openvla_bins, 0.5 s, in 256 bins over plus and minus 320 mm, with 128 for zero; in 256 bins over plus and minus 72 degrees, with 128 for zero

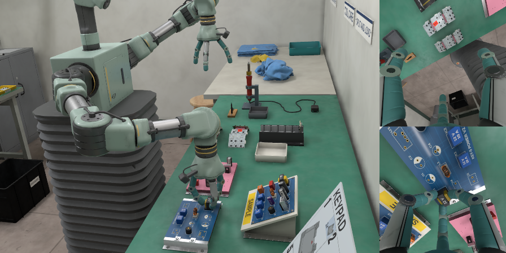R 57 211 1072, 8 92 37, -26 -34 90, 25, tips 0 -20 146, 18 10 147, -17 10 146. L 83 -254 1507, 8 93 37, -26 38 -89, 142, tips 0 82 147, 71 -41 147, -71 -41 147. Base. Camera 637, -8 -93 -37

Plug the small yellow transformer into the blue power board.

128 127 128 128 128 128 56 128 126 128 131 130 129 126 129 128 128 128 128 128 128 128 255 128 128 128 128 128 128 128 128 128 128 128 128
